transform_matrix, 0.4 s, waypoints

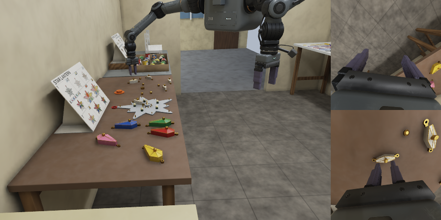R 307 -682 79, 0 0 -100, -98 22 0, 29. L 300 450 244, 0 0 -100, 100 0 0, 94. Base. Camera 1183 987 545, -53 -75 -39, -81 59 -4
right matrix: -0.221 -0.975 0.000 0.307 -0.975 0.221 0.005 -0.682 -0.004 0.001 -1.000 0.079; gripper: 0.029
left matrix: 0.000 1.000 0.003 0.300 1.000 0.000 0.001 0.450 0.001 0.003 -1.000 0.244; gripper: 0.094
base: 0.000 0.000 0.000

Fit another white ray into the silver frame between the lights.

right matrix: -0.219 -0.976 0.000 0.307 -0.976 0.219 0.002 -0.683 -0.002 0.000 -1.000 0.041
